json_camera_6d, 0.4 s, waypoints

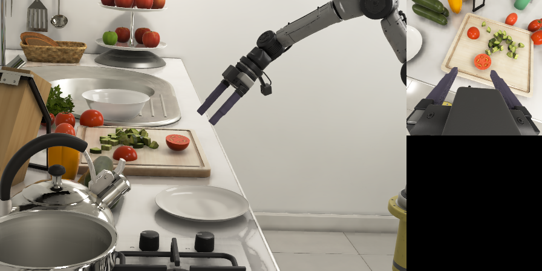R 12 -52 1723, -67 74 1, -33 -30 89, 80. Camera 530, 7 -96 -26
{"arm": {"position": [0.012, -0.052, 1.723], "rotation": [-0.666, -0.596, -0.449, -0.331, -0.304, 0.893], "gripper": 0.080}}

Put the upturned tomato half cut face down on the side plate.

{"arm": {"position": [-0.007, -0.030, 1.760], "rotation": [-0.512, -0.706, -0.489, -0.376, -0.327, 0.867], "gripper": 0.080}}
